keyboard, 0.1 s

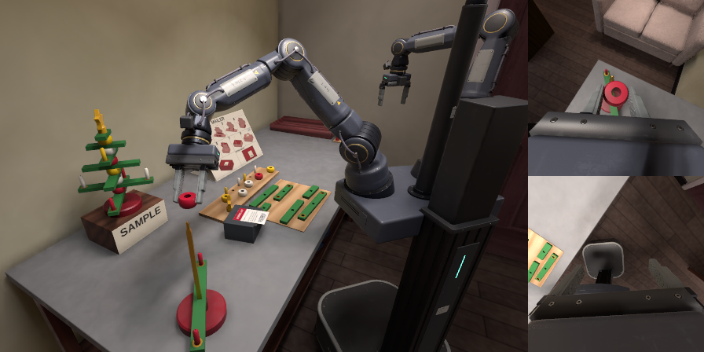R 570 280 1267, 0 100 0, 96 0 28, 110. L -173 324 534, -7 73 -68, -99 1 11, 40. Base. Camera 656, -1 45 89, 100 1 0

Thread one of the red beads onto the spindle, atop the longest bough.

L> d1 f2 s9 x10
